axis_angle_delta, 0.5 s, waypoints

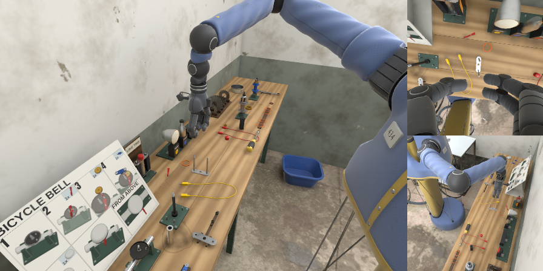R 660 -333 228, 0 1 -100, -19 -98 -1, 29, tips 0 -26 158, 15 25 160, -15 25 160. Base. Camera 509 473 736, 13 -83 -54, -99 -17 2

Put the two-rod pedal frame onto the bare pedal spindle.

position: -0.7 -1.6 -18.8; rotation: -0.55 -0.13 0.83 2.2; thumb: 0.0 0.0 0.0; index: 0.0 0.0 0.0; middle: 0.0 0.0 0.0
base: 0.0 0.0 0.0
